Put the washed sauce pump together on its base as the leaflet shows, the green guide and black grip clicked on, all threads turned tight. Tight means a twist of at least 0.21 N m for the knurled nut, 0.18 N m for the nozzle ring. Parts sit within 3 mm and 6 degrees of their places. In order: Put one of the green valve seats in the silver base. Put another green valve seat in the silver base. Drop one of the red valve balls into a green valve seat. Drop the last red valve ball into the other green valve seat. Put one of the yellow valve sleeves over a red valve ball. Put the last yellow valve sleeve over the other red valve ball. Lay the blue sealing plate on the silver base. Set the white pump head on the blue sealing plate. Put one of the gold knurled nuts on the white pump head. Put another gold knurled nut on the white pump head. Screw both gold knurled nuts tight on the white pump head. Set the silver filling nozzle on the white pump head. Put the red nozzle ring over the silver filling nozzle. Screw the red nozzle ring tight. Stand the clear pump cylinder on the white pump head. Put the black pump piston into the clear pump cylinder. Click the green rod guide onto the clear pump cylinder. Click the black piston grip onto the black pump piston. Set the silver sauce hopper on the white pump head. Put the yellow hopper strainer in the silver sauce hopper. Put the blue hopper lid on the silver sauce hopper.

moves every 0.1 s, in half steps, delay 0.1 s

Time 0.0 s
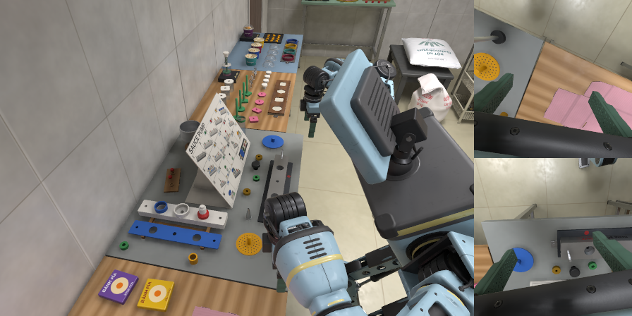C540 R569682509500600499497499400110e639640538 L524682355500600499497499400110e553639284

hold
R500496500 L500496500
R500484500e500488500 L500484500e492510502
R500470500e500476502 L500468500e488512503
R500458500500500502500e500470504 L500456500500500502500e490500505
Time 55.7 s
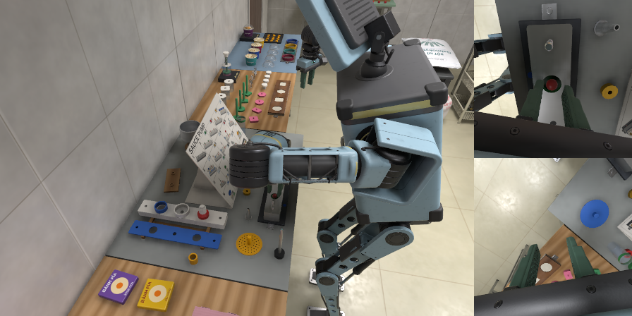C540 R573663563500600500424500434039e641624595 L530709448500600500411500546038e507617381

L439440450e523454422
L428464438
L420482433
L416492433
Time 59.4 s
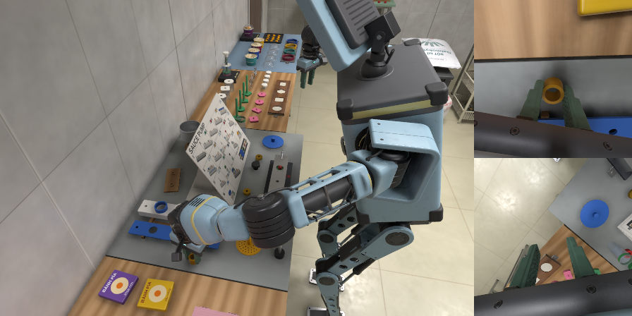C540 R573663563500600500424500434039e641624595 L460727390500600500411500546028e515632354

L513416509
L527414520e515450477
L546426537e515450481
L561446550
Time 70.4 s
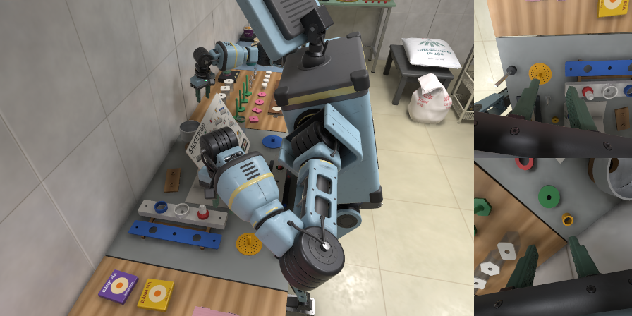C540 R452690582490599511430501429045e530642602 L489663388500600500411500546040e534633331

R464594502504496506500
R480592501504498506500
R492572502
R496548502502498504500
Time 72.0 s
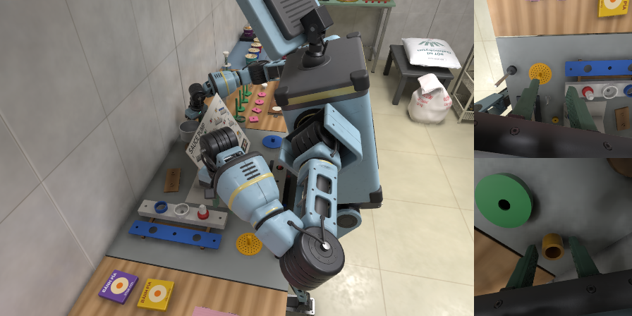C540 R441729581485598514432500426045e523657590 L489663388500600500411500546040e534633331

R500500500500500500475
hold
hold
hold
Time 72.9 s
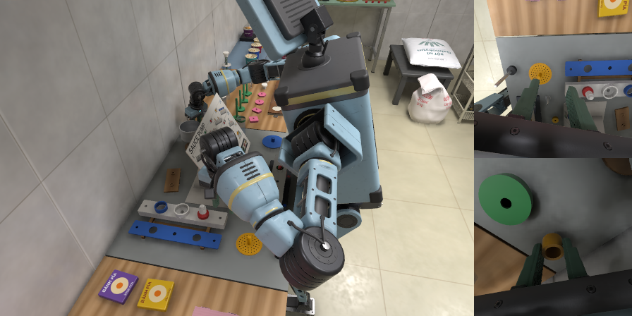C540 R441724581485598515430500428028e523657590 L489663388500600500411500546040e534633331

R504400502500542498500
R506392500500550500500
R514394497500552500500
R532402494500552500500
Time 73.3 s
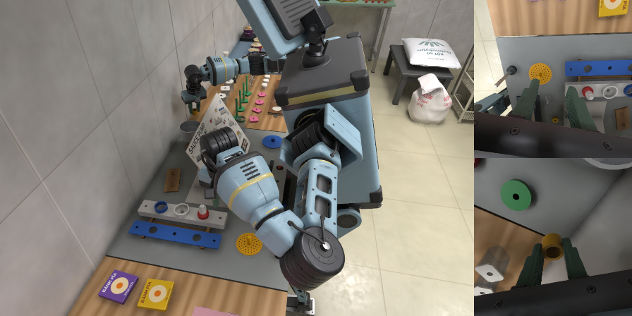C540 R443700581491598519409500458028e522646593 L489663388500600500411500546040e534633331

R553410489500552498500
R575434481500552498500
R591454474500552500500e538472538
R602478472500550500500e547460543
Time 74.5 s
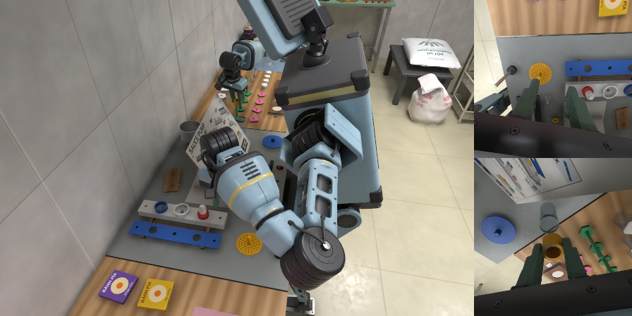C540 R501683560513598516425499566028e543633610 L489663388500600500411500546040e534633331

R558502406498552500500e465484484
R542502397498550500500e442496468
R527504390498552498500e427506456
R517500389498552500500
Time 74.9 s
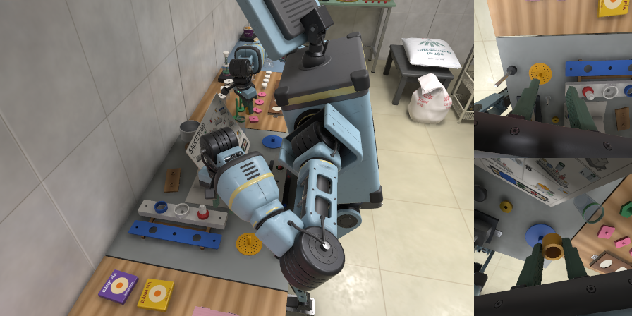C540 R511683539518598510455499589028e532632604 L489663388500600500411500546040e534633331

R513500387498552500500
R511502389498552500500
R511506389498552500500
R511516393498552500500
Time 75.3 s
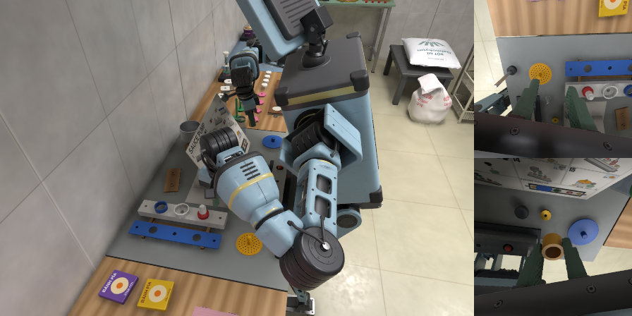C540 R513684518521598503487499599028e520633594 L489663388500600500411500546040e534633331

R510532397498552500500
R507556413498552500500
R506576432498552500500
R502584460498548502500e499550480
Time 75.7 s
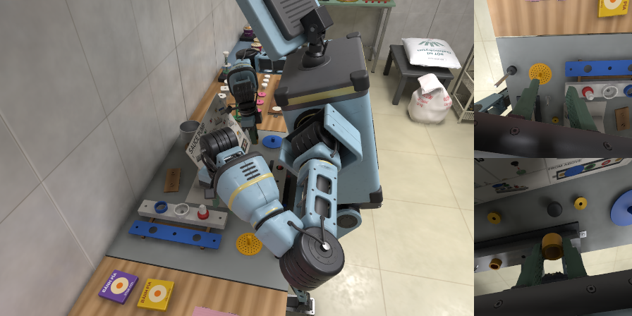C540 R515693498521598495525500597028e509639579 L489663388500600500411500546040e534633331

R501576480500540502500e508542496
R500548494500524500500
hold
hold
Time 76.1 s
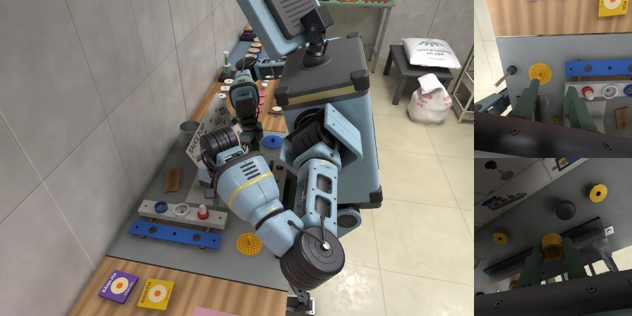C540 R516706494519598490547500588028e509648576 L489663388500600500411500546040e534633331

hold
R500500500
B499500500
B490500500
B475500500
B461499500
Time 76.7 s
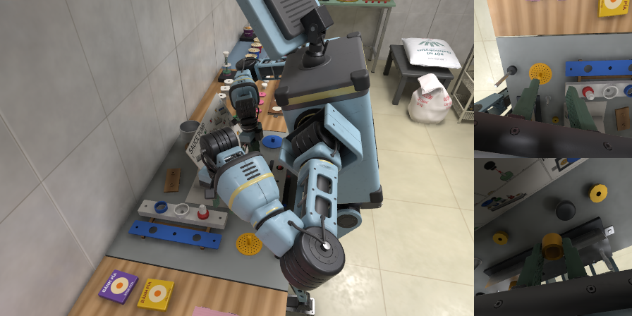C540 R517706493519598490547499588028e513648575 L490663388501600500411501546040e538633330

B453499500
B453499500
B462499500
B479500500
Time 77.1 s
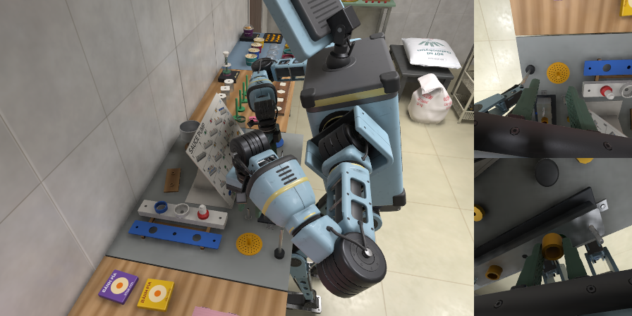C540 R538705489518598491547500588028e532648571 L511663384500600500411500546040e557633326

hold
hold
hold
hold
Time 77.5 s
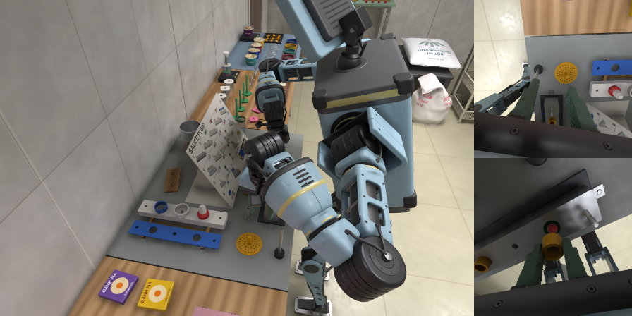C540 R540706488519598491547500588028e533648571 L512663383500600500411500546040e558633325

hold
hold
hold
hold
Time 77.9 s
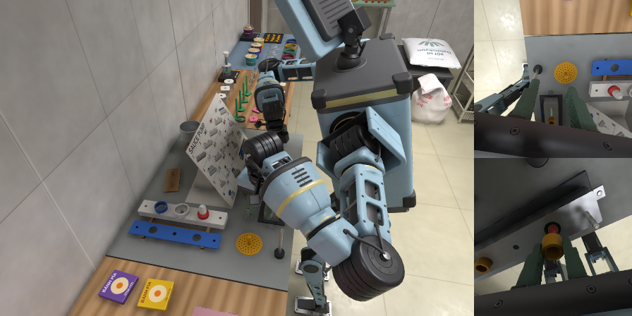C540 R540705488519598490547500588028e533648571 L513663383500600500411500546040e558633325

hold
hold
R502512500
R502524500
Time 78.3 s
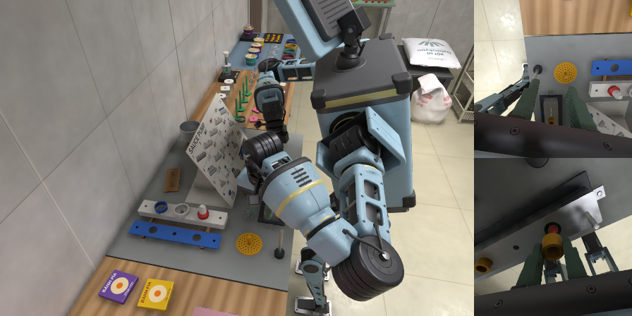C540 R540705488519598490547500588028e533648571 L513663383500600500411500546040e558633325

R502524500
R500516500
R500508500
R500504500
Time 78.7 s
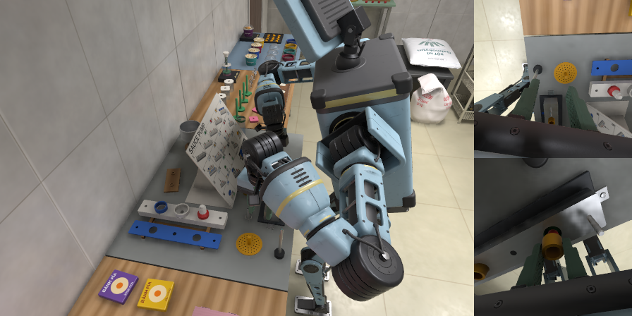C540 R540710488519598491547500588028e534651571 L513663383500600500411500546040e558633325

hold
hold
R504510500
R506520498
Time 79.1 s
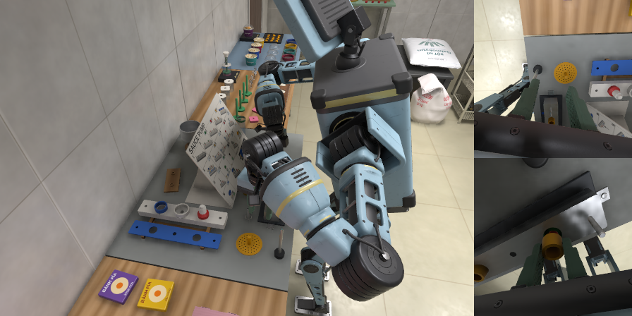C540 R540710488519598491547500588028e534651571 L513663383500600500411500546040e558633325

R504522498
R502516500
R500514500
R500514500
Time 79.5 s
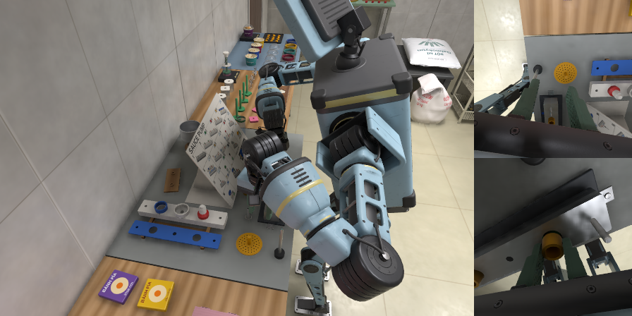C540 R541714488519598491547500589028e535654570 L513663383500600500411500546040e558633325

R500508500498500500500
hold
R500500500
hold
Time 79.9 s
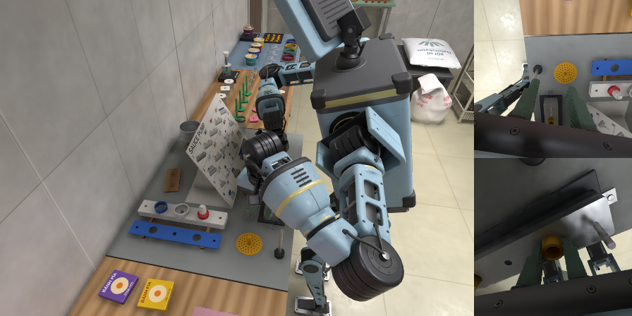C540 R541716488519598490547500589028e536655571 L513663383500600500411500546040e558633325

R500500500500500500512
hold
hold
hold
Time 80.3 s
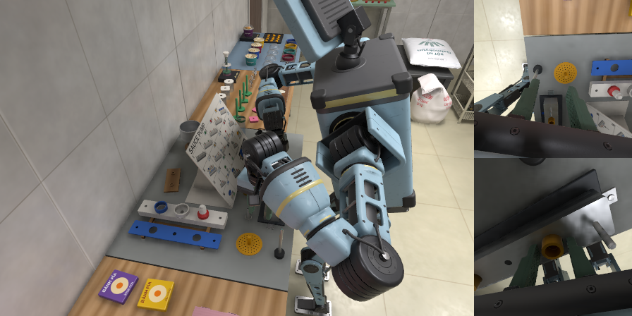C540 R541716488519598490546500589040e536655571 L513663383500600500411500546040e558633325

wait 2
R500468500 L477518509500512500533
R500436502502500502500 L453538521500526500500
R497412510502500504500 L438552528500536500500
R497404522502500504500e493434518 L430558532500542500500
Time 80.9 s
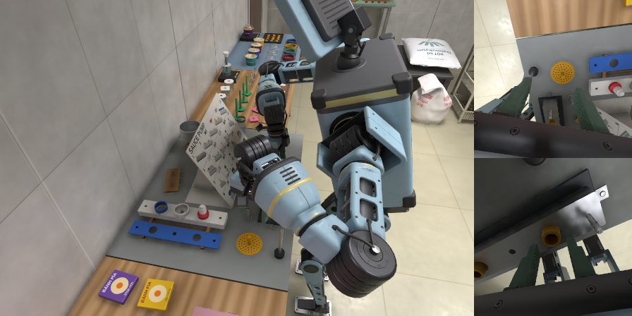C540 R541705489517598491547500588040e534649571 L505670387501600500420500560073e552629327

R493410547502500504500 L426560535500544502500
R490424571504500504500 L424560535500544502500
R488450589504500504500 L424562535500544502500
R484472601502500506500 L424562535500544502500e425474543
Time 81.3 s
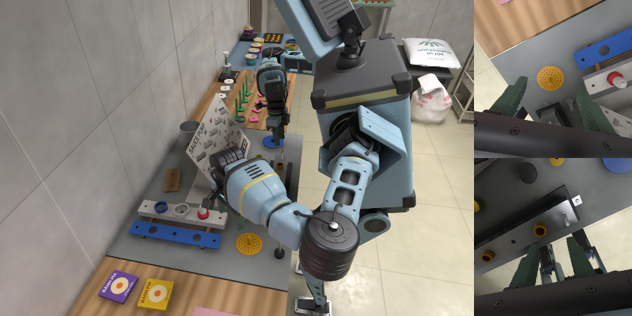C540 R539689500514599492547500588040e537638579 L491681393501600500440501580073e541623331

R485486607502500504500 L424562535500544502500
R487492609504500504500 L424560535502542502500
R495492609504500504500 L424562535502542500500
R503488606504498506500 L422560533500544502500
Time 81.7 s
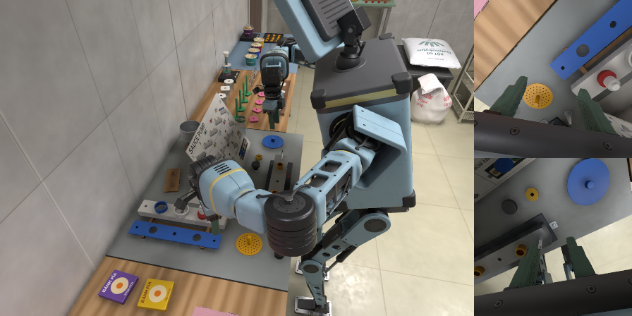C540 R536686523511599494547500588040e554634597 L475695400501600500468500595073e525619341

R514480603e608476555 L424560535500544502500
R524472601502500504500 L426560535502544502500
R534464596504502506500 L426560535502542502500e444522568
R542460592504500506500 L430558532500540502500e448526569
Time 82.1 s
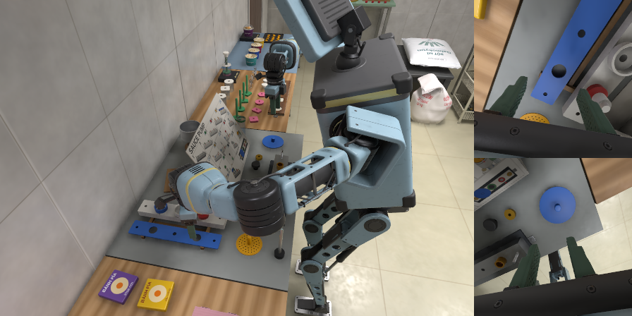C540 R540681545507600496547501589040e577630609 L459708407501600500499500600073e510622354

R547454585504500504500 L441546526500534502500e462526559
R553452583504500504500 L457534519500526502500
R553452581504500504500 L477518511500514502500
R553456579502500504500 L492508504
